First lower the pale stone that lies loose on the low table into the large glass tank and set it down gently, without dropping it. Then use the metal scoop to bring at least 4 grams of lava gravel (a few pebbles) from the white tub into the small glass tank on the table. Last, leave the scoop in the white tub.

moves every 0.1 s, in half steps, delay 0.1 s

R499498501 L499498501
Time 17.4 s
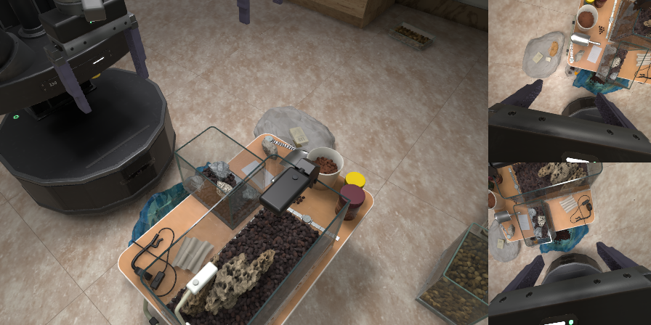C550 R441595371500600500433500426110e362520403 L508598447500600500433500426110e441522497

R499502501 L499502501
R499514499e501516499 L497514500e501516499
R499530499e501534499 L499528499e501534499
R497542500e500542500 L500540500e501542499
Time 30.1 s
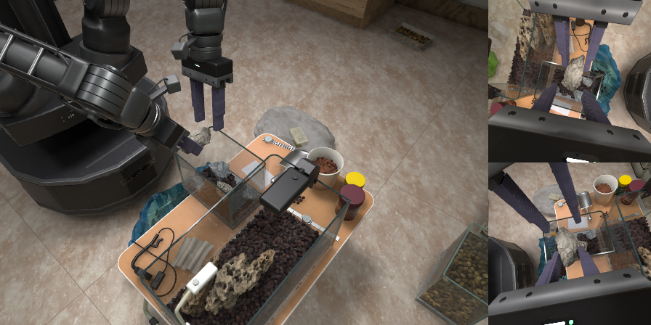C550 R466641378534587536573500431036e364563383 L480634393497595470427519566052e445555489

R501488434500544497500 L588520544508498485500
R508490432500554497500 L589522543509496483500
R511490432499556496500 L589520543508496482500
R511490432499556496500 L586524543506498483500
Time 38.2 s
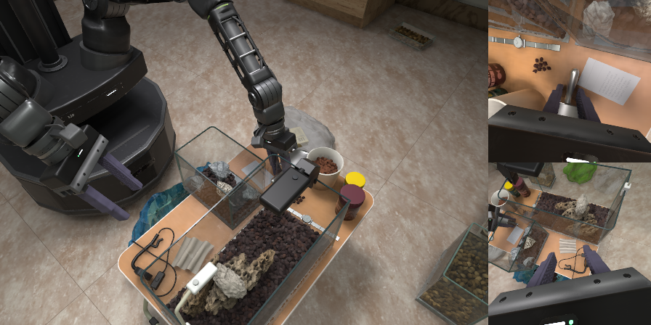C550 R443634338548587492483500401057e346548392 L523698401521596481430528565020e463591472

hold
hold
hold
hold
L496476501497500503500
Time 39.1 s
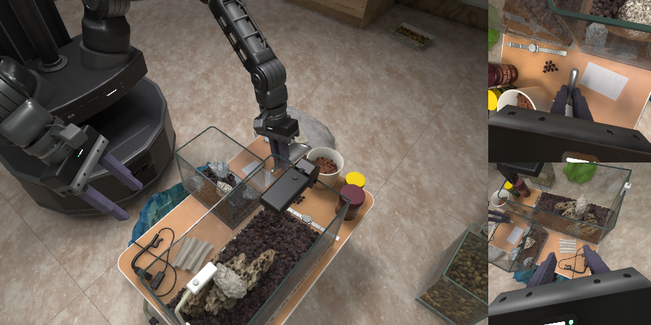C550 R443634339548587492483500401057e346548392 L522681400514594470425530560014e463583481

L502374487457490521500
L512384486455486523500
L519402482455484523500
L531430474454484521500
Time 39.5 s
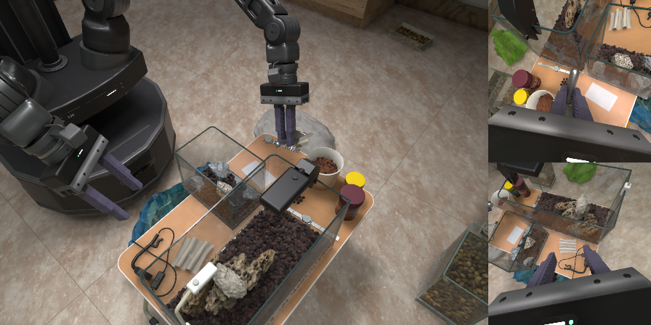C550 R443634339548587492483500401057e346548392 L524657397504581442415533541014e465579496

L541452467455482520500
L546466468457478518500
L548470472456478517500
L546476476456478517500
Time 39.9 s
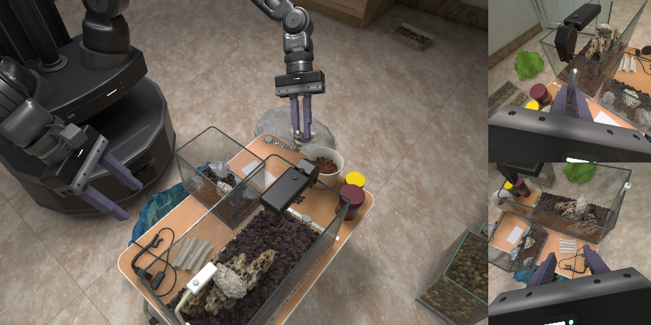C550 R443634339548587492483500401057e346548392 L534648390504558419406530517014e470590501

L546480479457478518500
L542484483461480517500
L534488490468482513500
L524492494476488509500
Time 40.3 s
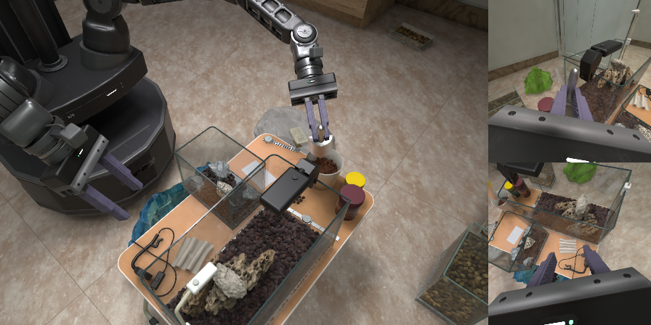C550 R443634339548587492483500401057e346548392 L543645387511534407402519495014e473604505

L514494495484492507500
L506496497491496503500
hold
hold
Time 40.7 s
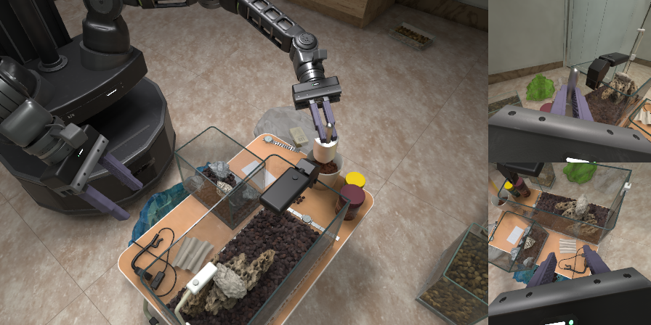C550 R443634339548587492483500401057e346548392 L545645386514527405402515490014e473609505

hold
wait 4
L501514507490496504500
L507532516480492508500
L512546522473490509500
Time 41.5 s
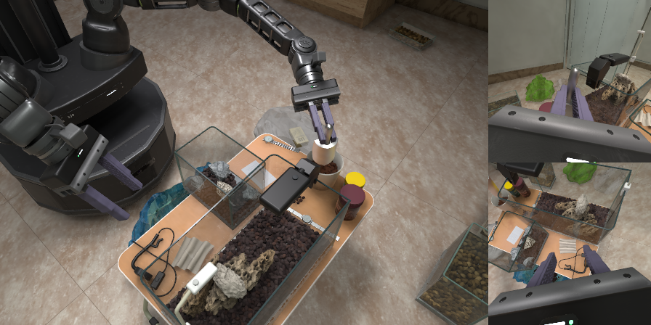C550 R443634339548587492483500401057e346548392 L546648387516520403402511486014e473615508

L511552523473490509500
L511550523479492506500
L506542519489496502500
L504532513504498499500
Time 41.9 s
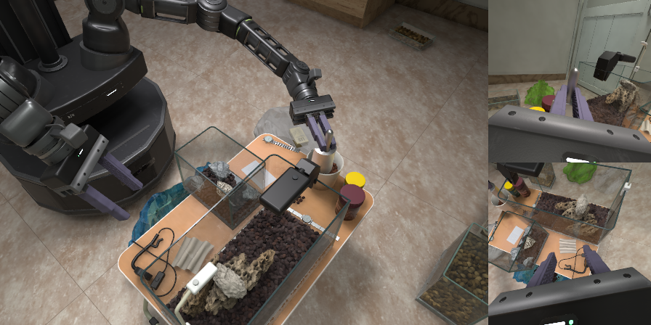C550 R443634339548587492483500401057e346548392 L548659392520506402402504480014e471631510

L501524510514500495500
L500520506521504494500
L497516500526504492500
L496510496529506492500
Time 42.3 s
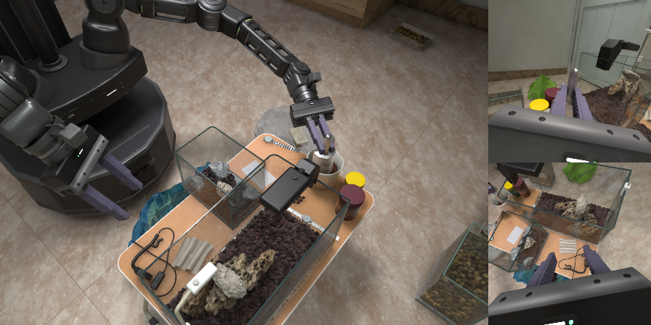C550 R443634339548587492483500401057e346548392 L548663393519517403402511482014e472626509

L493508490527508491500
L495508489529508490500
L492506488529508490500
L491506487530508488500
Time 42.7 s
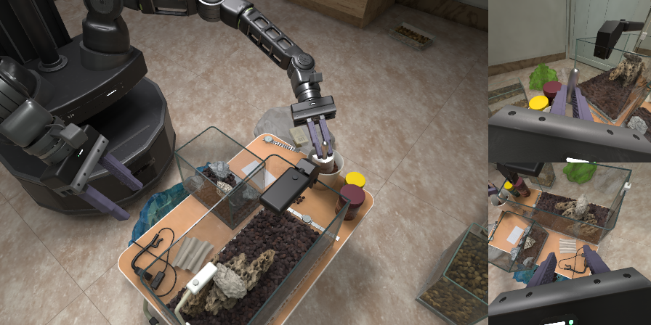C550 R443634339548587492483500401057e346548392 L547665390515535408402520492014e473616504

L489506483530508485500
L488508481530508485500
L486508483532508487500
L482506481532508487500
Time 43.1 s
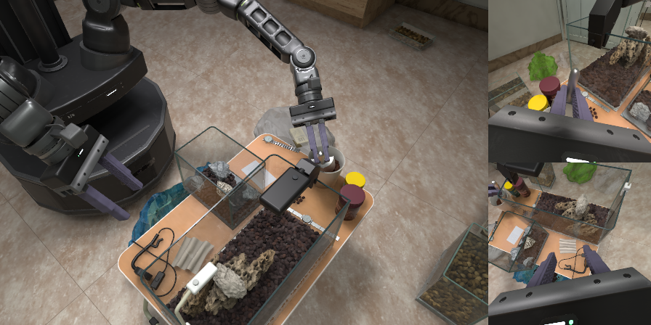C550 R443634339548587492483500401057e346548392 L545667386514554417405530504014e473606495

L481504482532508484500
L478500482533512483500
L475494482533516483500
L471490483532522484500
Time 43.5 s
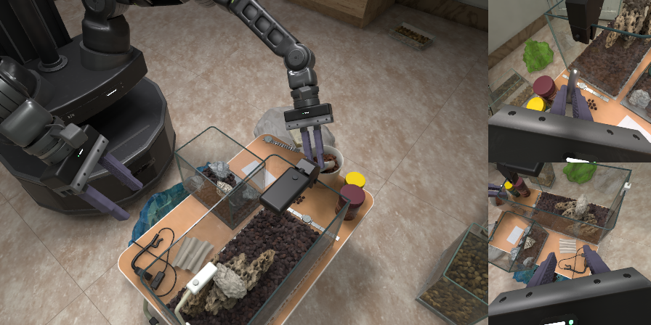C550 R443634339548587492483500401057e346548392 L540668382515572432411539521014e469597484

L468494489532526484500
L468500497532530484500
L466504502530532485500
L467508509529532484500
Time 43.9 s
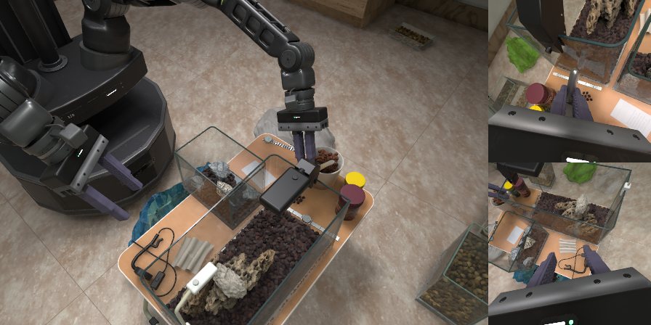C550 R443634339548587492483500401057e346548392 L533668381511585448424541550014e465595474

L468510513529534481500
L473512517528534480500
L475514520526532478500
L478516526525532477500
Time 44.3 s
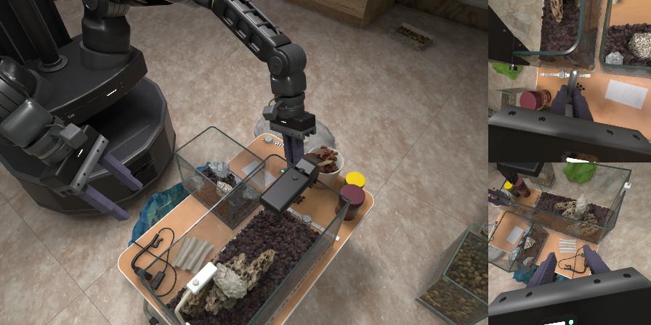C550 R443634339548587492483500401057e346548392 L527671385513592464446537575014e462590471

L483516529523532475500
L486516529521532472500e493468510
L490518531521530470500
L495516532519530468500
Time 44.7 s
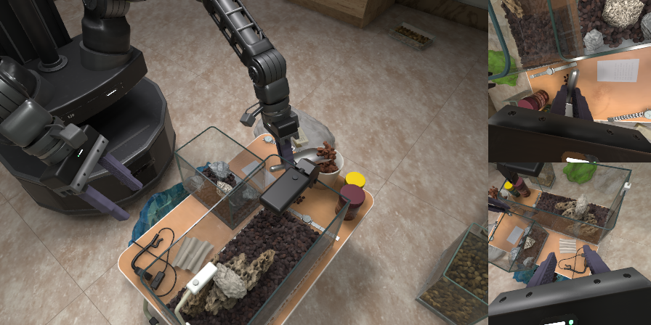C550 R443634339548587492483500401057e346548392 L524676391526593475474532591014e460582472

L500514533518528467500
L505512531517524465500
L506510527514522465500
L506506521511518473500
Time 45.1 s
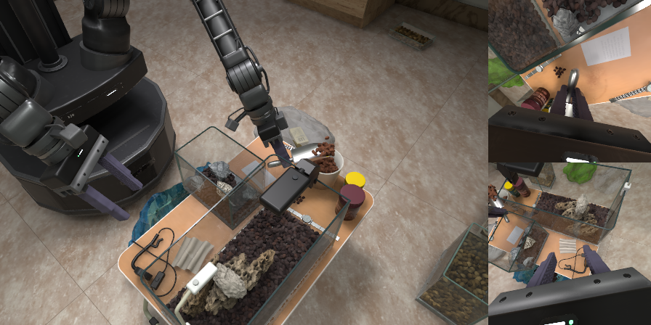C550 R443634338548587492483500401057e346548392 L525679398545587479501523597014e454574470

L507504516508512482500
hold
hold
hold
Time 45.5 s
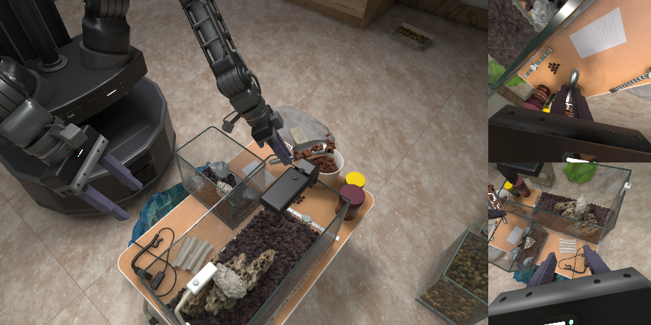C550 R443634339548587492483500401057e346548392 L526680400551584480508519598014e451572469

hold
hold
hold
hold
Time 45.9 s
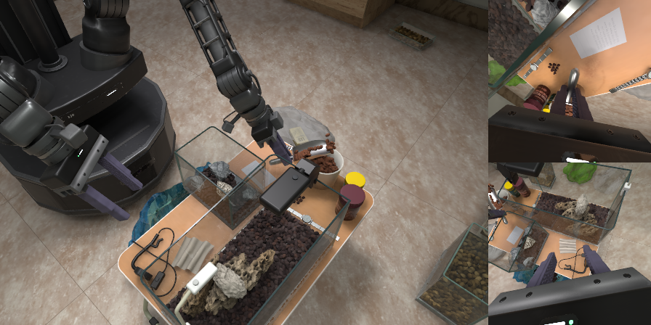C550 R443634339548587492483500401057e346548392 L526680400551584480508519598014e451572469

hold
hold
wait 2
L499494501
L494480505499500501500
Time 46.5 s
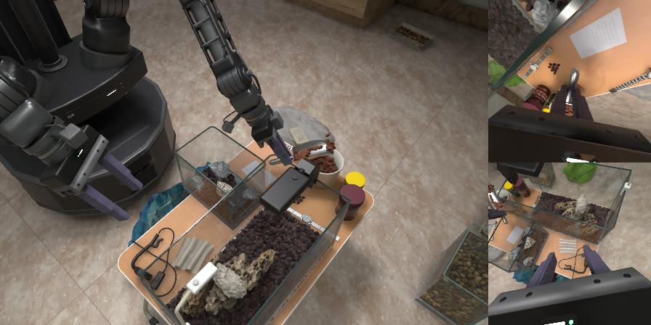C550 R443634338548587492483500401057e346548392 L526679400551584480508519598014e451572469

L487462509498498504500
L480438516498494510500
L471420519500490514500
L449414512499480517500
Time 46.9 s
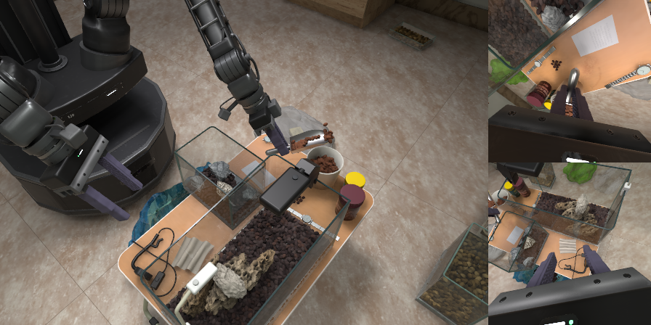C550 R443634339548587492483500401057e346548392 L522667403546587481502521598014e449564477

L426418500498470518500
L409438484497464517500
L400460473495458515500
L401474461495458515500
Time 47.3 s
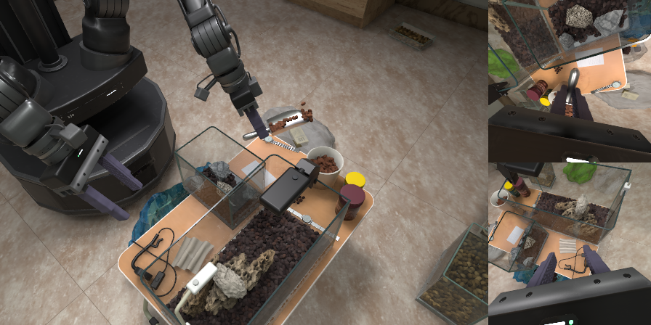C550 R443634338548587492483500401057e346548392 L503653400539591489474523594014e442557477

L403480451494460514500
L406488440493466512500
L412494429491470511500
L416500425491474511500
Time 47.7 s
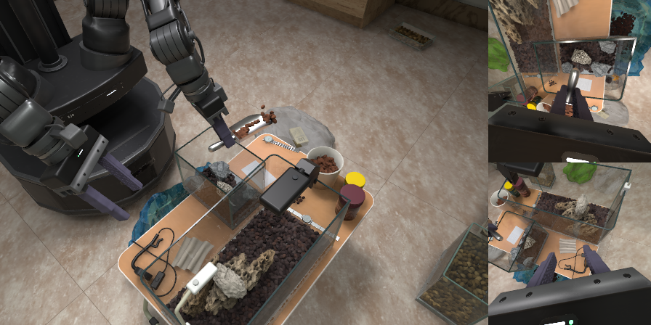C550 R443634338548587492483500401057e346548392 L482651387532595494447523582014e436558467

L421504424488478511500
L429504430484480515500
L443504441477482522500
L469506466468488530500
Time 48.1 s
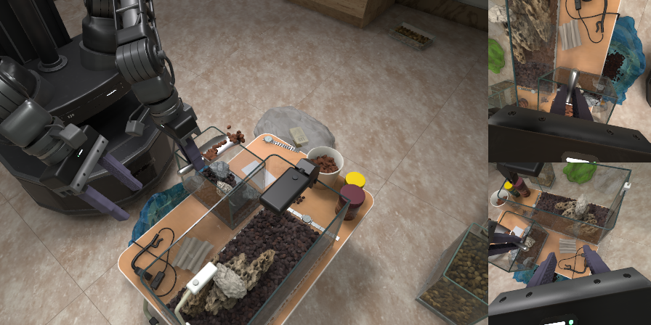C550 R443634338548587492483500401057e346548392 L466652371521597487432525569014e433562459

L495506491463494534500
L510502505461496537500
L512496510459498538500
L514492515458498537500
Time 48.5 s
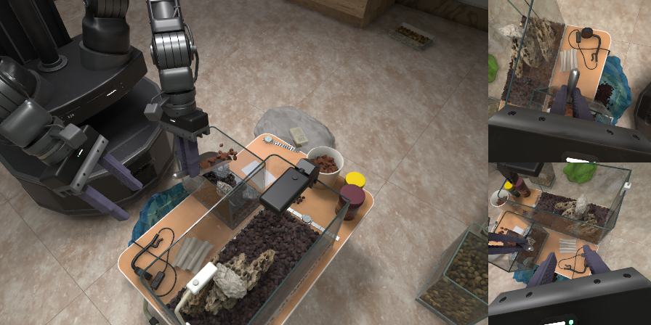C550 R443634338548587492483500401057e346548392 L466653370496591460422523559014e445562474

L516488518459498535500
L520484522458498534500
L523482522456496532500
L523480525456494532500
